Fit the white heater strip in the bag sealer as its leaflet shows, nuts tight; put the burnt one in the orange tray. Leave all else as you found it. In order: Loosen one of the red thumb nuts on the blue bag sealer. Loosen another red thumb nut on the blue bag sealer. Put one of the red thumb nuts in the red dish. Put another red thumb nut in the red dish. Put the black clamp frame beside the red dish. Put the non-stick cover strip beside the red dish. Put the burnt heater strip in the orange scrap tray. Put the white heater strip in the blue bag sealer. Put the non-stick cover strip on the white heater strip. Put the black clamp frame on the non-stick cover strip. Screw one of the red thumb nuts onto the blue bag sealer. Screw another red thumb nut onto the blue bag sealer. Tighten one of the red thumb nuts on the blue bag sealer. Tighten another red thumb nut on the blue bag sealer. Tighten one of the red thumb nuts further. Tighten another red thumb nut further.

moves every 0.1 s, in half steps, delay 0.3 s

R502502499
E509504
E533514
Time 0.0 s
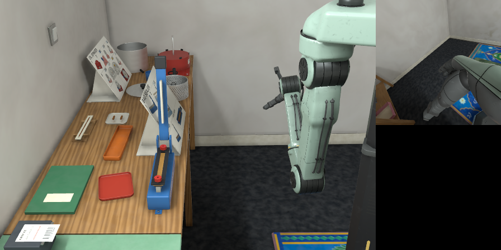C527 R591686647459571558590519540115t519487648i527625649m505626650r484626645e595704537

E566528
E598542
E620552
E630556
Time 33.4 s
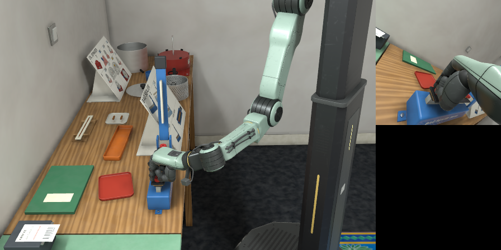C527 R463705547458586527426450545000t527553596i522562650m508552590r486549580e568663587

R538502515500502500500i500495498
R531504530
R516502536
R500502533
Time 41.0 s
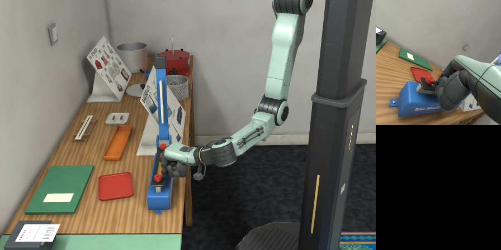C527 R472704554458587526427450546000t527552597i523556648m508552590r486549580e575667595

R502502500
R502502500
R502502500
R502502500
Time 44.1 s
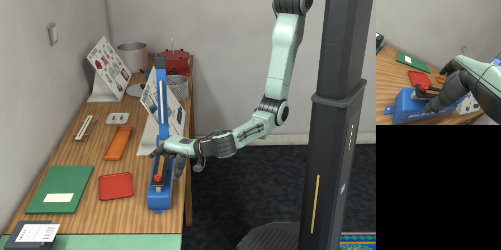C527 R472696554457586527427450546073t520495650i520622649m508552590r486549580e575667595

R493488495492502488500t500511501i500494502
R483490491484506477500t500513501i500491502
R476494489478510467500t500512500i500490501
R474496489474512463500t500511500i500490500
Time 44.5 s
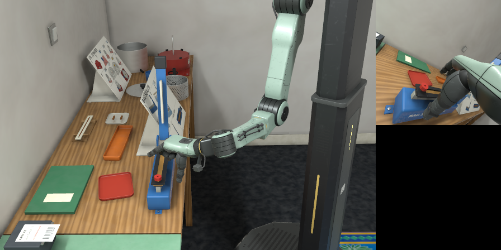C527 R472696554459587526426451546081t520489648i520625648m508552590r486549580e575667595

R476502487474510463500t500511500i500491499
R481516490479506472500t500511500i500491500
R489530494487504481500t500511500i500490500
R498536498494502491500t500510500i500489500
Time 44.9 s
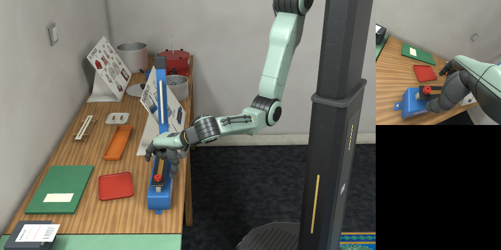C527 R467695551484598511421481558056t520506649i520610650m508552590r486549580e562662588

R500530498t500509500i500489500
R502522498500502500500t500508500i500490500
R502512498500504502500t500509500i500490500
R502506498t500503500
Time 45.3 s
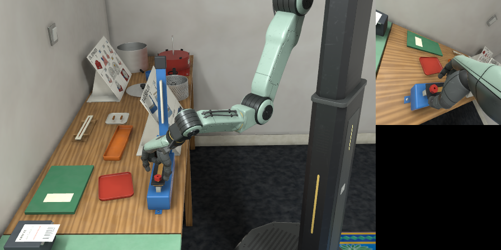C527 R466701549497600503421496562037t520519649i520598650m508552590r486549580e559661588

Rt500503499i500494499m500500499r500500499
Rt500499500i500498500m500500501r500499500
Rt500503500i500496500m500500501r500499500
Rt500504499i500495499m500500499r500500499
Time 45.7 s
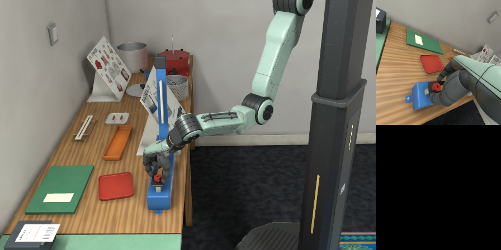C527 R466703549496600503423496563024t520527649i520588650m508552589r486549580e559661588

Rt499500500i500499500m500501500r500501500
Rt499501500i500498500
Rt499504501i500496501m500500501r500500501
Rt500508500i501491500
Rt500511500i501489500
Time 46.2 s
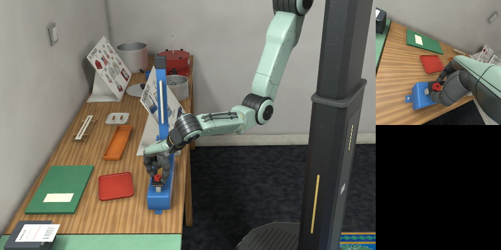C527 R466703549496600503423495563019t520529648i520583650m508552589r486549579e559661588

Rt500505500i500494500
Rt500502499i500496499
Rt501509497i501490496m500500497r500500497
Rt502516495i503483494m500499496r500500496
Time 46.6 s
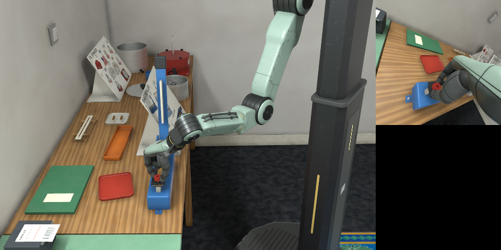C527 R466703549496600503423495563010t519535649i521576651m508552590r486548580e559661588

R502502498500496500500t502518495i503482494
R502500498500484500500t502519494i503482494m500500496r500500496
R502498498500468500500m500500496
R502500500500448500500m500500496r500500497
R502500500500432500500i503481494m500500496r500501497
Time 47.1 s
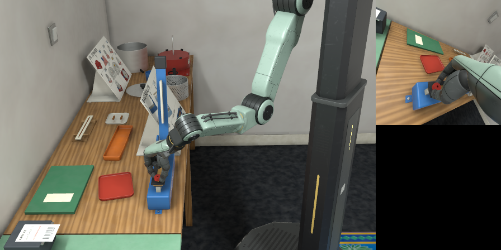C527 R466703549496600503422496562008t519536648i521575650m508552586r486548576e559661588

R502500500500430500500
R502500500500432500500t502518495m500500496r500501497
R502502500498434500500
R502502500498436500500m500501497r500501497
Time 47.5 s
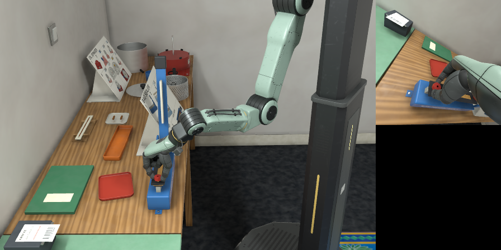C527 R466703549497600502404496529008t519537648i521575650m508552582r486549573e565665596

R502500500498444502500
R502502500498456502500
R502500500498472500500m500501499r500501499
R502498500498488500500
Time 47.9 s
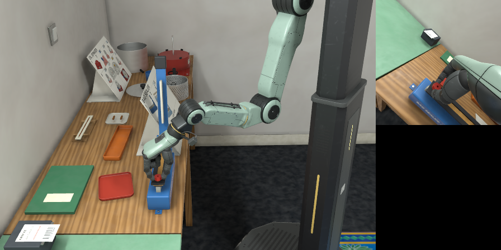C527 R466703549496600500404496474008t519536648i521575650m508553577r486550569e569668604

R502498500
R502500498500500500500
R502500498
hold
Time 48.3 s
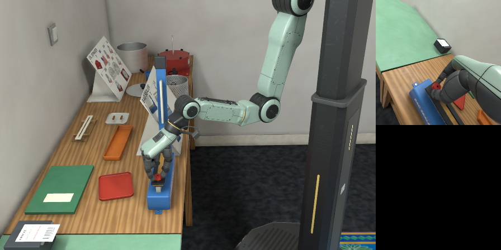C527 R465702549496600498410496457009t519536648i521575650m508554576r486551568e569668606

hold
R502498498
R502492498
R500480500
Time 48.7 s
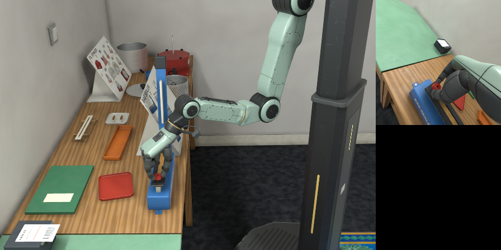C527 R466702549496600498410496457009t519536648i521575650m508554576r486551567e568668606

R493476503
R465490514500504498500
R432508526500510498500
R414524535500512500500
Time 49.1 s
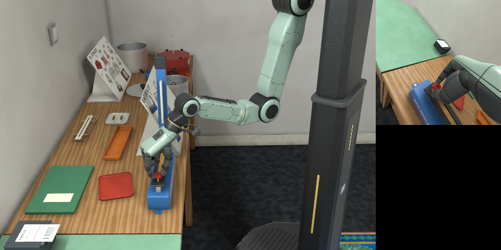C527 R465699550496600498410495457009t519536648i521575650m508554576r486551567e567668605

R409538538500514502500
R409542538502514502500
R411542538502514502500
R418548534500514502500
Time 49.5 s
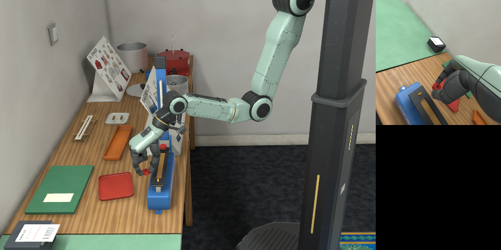C527 R452701555497600499407497463009t519536648i521575650m508554576r486551567e559665604

R429556530500512502500
R456548520500510502500
R482536509501508504500
R498520502501504504500
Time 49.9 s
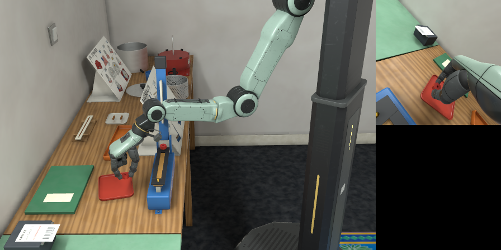C527 R432710563497600499404497472009t519536648i521574650m508554576r486551567e545659602

hold
hold
hold
R502514498
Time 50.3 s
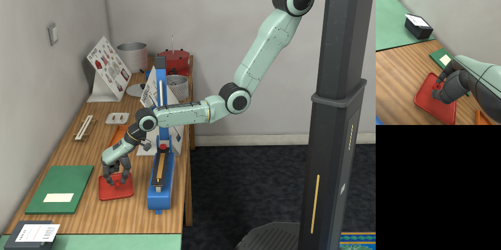C527 R426719566497600499403497478009t519536648i521574650m508554576r486551567e540656602

R500526498500500502500
R498536498
R498538500
R500528500
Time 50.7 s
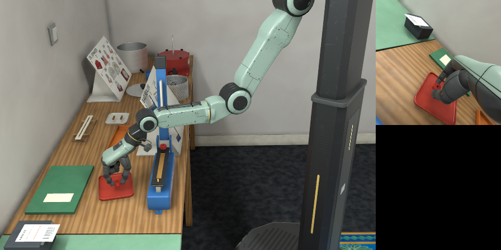C527 R426720566496600500403496478009t519536648i521574650m508554576r486551567e540656602

R500512498
R502504498
hold
hold
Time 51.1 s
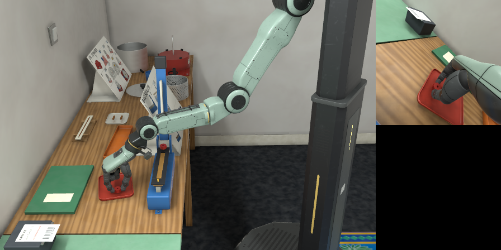C527 R425727566496600499403496478009t519536648i521574650m508554576r486551567e538655601

Rt501509498i501491498
Rt500501500i500500501
Rt500499500i500501500
hold
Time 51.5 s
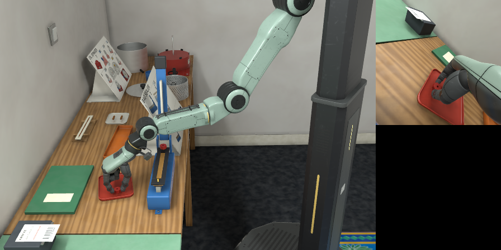C527 R425727565496600499403495478009t519536648i521574650m508554576r486551567e538654601

Rt500498500i500500499
Rt500498500
Rt500494500i499504499m500500501r500500501
Rt500492500i499506499m500501504r500498506
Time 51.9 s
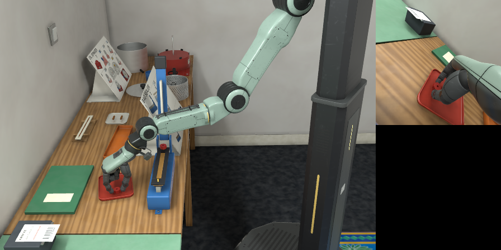C527 R425727565495600499403495478011t519536648i521577650m508554576r486551567e538654601

Rt500491501m500500506r500499506
Rt501492501i500503500m500499505r500499506
R504498499i500500501m500498508r500499506
R506490499500498500500t501495501m500499507r500499506
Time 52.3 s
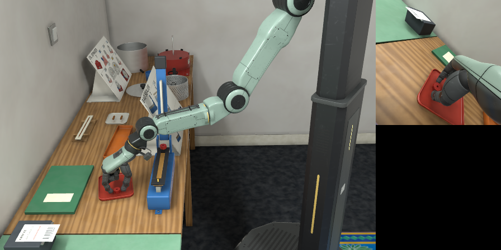C527 R425727565495600499403495478019t519531648i520583649m508554580r486550572e538654601

R508464501t500499500r500499504
R509428506502502500500t500503500m500500503
R522414514506508499500t500504500
R543428530511516498500r500500501
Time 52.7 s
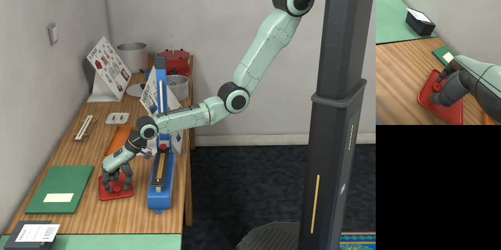C527 R425725566496600499403496477024t520525649i520583650m508552587r486549578e539655602

R561446546514524499500
R573458558519530497500
R581466566523534496500
R587470569525536497500
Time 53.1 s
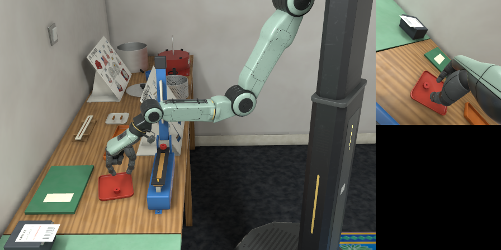C527 R431709571495600505401496486020t520529649i520583650m508552589r486549580e545659603

R587472569525536497500
R587474569525536495500
R583478568523536494500
R569494556521530496500
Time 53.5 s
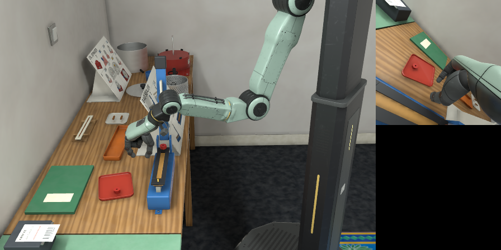C527 R451700588500597522401497514020t520529649i520583650m508552589r486549580e561666606

R552512540517522497500
R529526522
R509530506
R502526500502504498500
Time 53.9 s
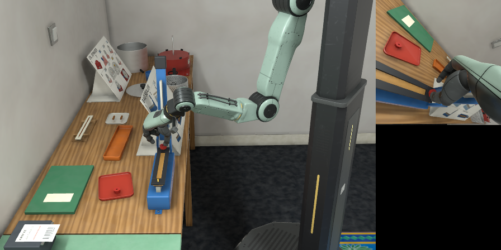C527 R465698601507594534406495533020t520529649i520583650m508552589r486549580e568668607

R502516498
R502508498500504498500
R502502498500502500500
hold
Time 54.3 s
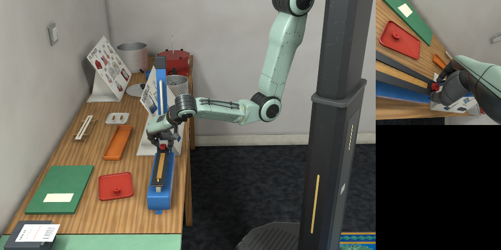C527 R467703603510593536407495537020t520529649i520583650m508552589r486549580e570669608

hold
Rt499504500i500495500
Rt500508500i501491500
Rt499510500i501489500
Ri501493500
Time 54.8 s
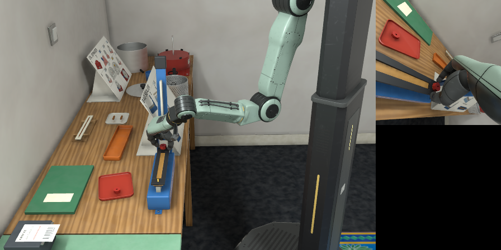C527 R467703602510593536408496538020t520529649i520583650m508552589r486549580e570668608

Rt500501499i501496499
Rt501507498i502490497m500500499r500500498
Rt502515495i503483494m500500496r500500496
Rt502520494i503479493
